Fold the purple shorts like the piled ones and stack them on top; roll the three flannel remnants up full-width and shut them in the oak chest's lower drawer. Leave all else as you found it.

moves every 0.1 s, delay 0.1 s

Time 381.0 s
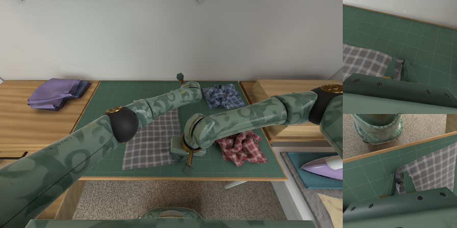C551 R509626293474597500403474500023e593555299 L508625377474574562597520517022e469569296 E500552

R515491501 L509488492
R513482504 L503482489
R511475505 L499477488
R511474505500500500500 L499477487
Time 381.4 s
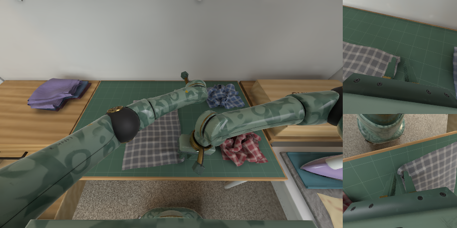C551 R515622294474597500403474500023e600551296 L511621374474574562597520517022e469569296 E500552

R508481503 L500483491
R504492501 L500492496
hold
R500500500
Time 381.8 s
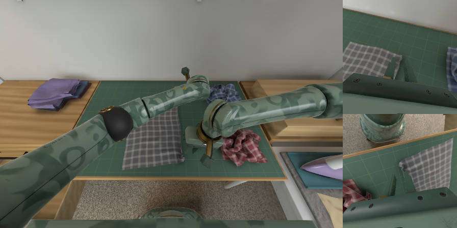C551 R519615296474597500403474500023e604545295 L511614371474574562597520517022e464570298 E500552

R500500500500500500503 L500499499500500500503
R503499504501496499500 L496499497497497497500
R507499509502491496500 L490500496494493492500
R509499513502488494500 L486501495492490489500
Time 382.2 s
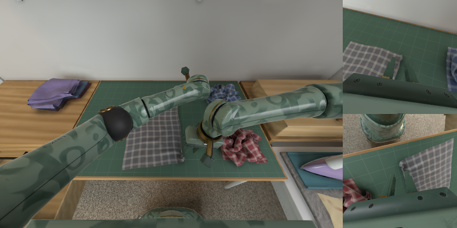C551 R519615296474597500403474498026e604545295 L511614370474575561597519518025e464570298 E500552

R509500514502487494503 L485501494492490489503
R510499514502487494500 L485501493492490489500e484502503
R510499514503487494503 L486501493492490489503
R509499514503486494500 L486500494492490489500
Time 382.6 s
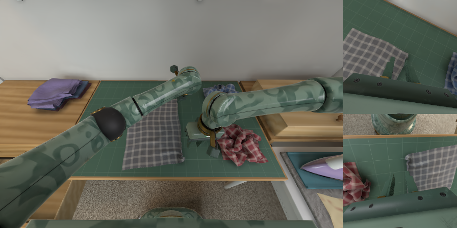C551 R523615302483598499404483479029e603543296 L505614368479585548595506530028e458571298 E500552

R509500514503486494500 L486501493491490489500
R510499514502487494500 L486500493491490488500
R510499515502487494504 L486500494491489488504
R510499515503487495500 L487499494492489489500
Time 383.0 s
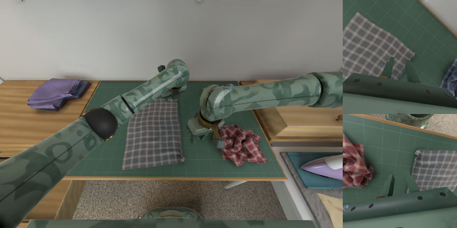C551 R527615308491600500409492460032e602541297 L499615365488593535590495543031e452573299 E500552

R510499514503487495500 L487499494492490489500
R510499514503487494500 L487500493492491489500
R510499514502487494505 L486500493491490489505
R510499515502487494500 L487499494491490489500
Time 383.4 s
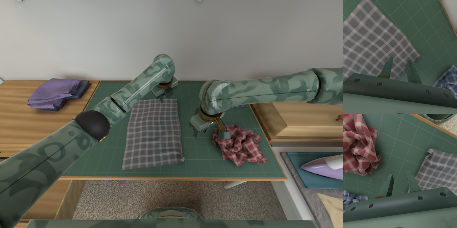C551 R532615315499600502418500443036e601540298 L493615363500597523581487557035e446575298 E500552

R510499515503487494500 L487498494492490489500
R506499518503486496500 L487500494494488492500
R501500522501484498500 L487501494496484497500
R497500525500482499500 L488500494497482500500
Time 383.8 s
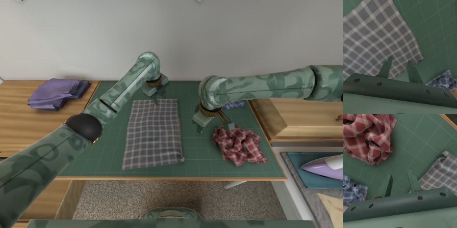C551 R535614322505600506431508428041e600539298 L488615361511599513568483571040e440578297 E500552

R496500526501482500500 L488501493498482501500
R496500525501482500500 L487501493498483501500
R497500525500482500500 L487501493498482501500
R497500525500482500500 L488500493498482501500
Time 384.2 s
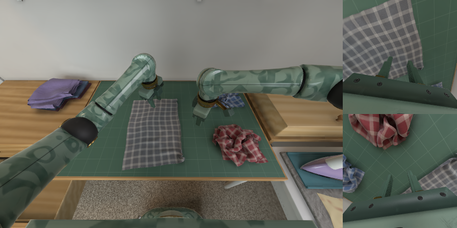C551 R534615332504600507452508413041e597542300 L483615358508599512548486587040e436579296 E500552

R497501525501482500500 L488501493498482501500
R497501526501482500500 L487501493498482501500
R496500526501482500500 L487501493498482500500
R496500525501482500500 L487501493497483500500
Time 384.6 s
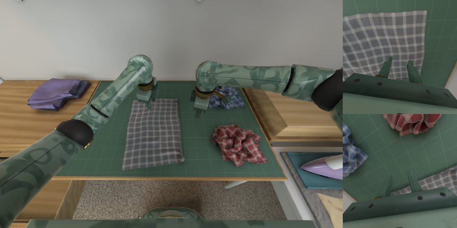C551 R533615343502600508476508403041e592545301 L477615356503599511524488596040e433581295 E500552

R497500524501483500500 L488500493497483501500
R498500517501488500500 L491500495498487501500
R499500508501494500500
hold
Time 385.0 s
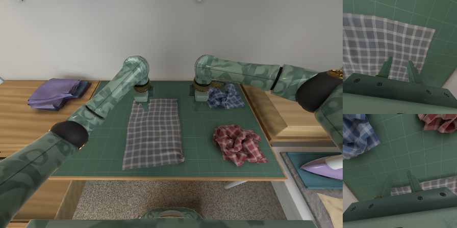C551 R532616353500600508499508400041e587548303 L473616353500600509501491600040e429581294 E500552

hold
hold
B502505500
B506515501
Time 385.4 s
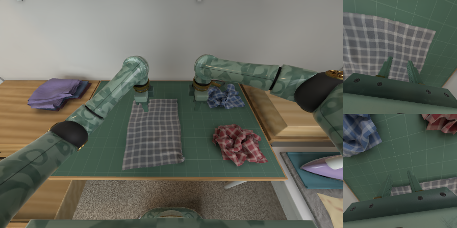C551 R531616353500600509500509400041e587548303 L472616353500600508500492600040e429581294 E500552

B511527501
B515537501
B517542501
B517541501
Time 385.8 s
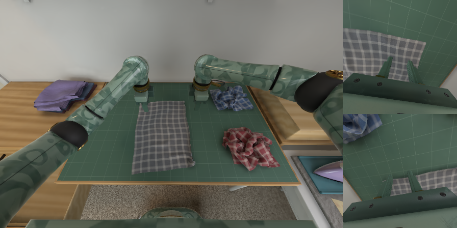C551 R531616353500600509500509400041e589548302 L472616353500600508500492600040e432581293 E500552

R501499499 B515535501
B510525501
B505512501
hold
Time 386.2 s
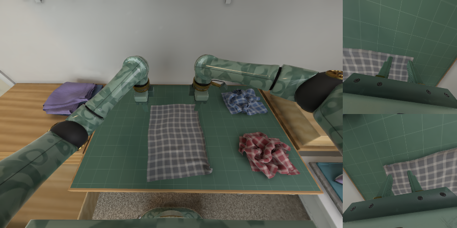C551 R532616353500600509500509400041e588548302 L473616353500600508500492600040e431581293 E500552

hold
hold
hold
hold
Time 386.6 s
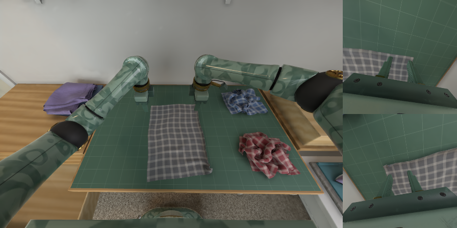C551 R531616353500600509500509400041e587548303 L473616353500600508500492600040e429581294 E500552

hold
hold
hold
R497503507499499500497 L505502506499499500497
